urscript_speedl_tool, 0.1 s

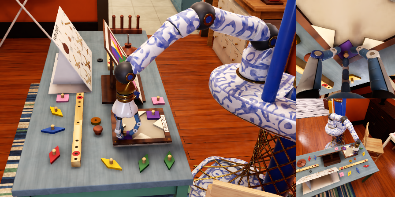R -53 802 1025, 0 100 1, 57 1 -82, 29, tips 0 -23 146, 20 11 146, -20 11 146. Base. Camera 834, 2 54 84, 100 -4 0

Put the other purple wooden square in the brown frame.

speedl(in_tool([0.000, 0.000, 0.000, 0.00, 0.00, 0.00]), a=5)
rq_move(195)
set_thumb([0.000, 0.000, 0.000])
set_index([0.000, 0.000, 0.000])
set_middle([0.000, 0.000, 0.000])
set_base([0.000, 0.000, 0.00])
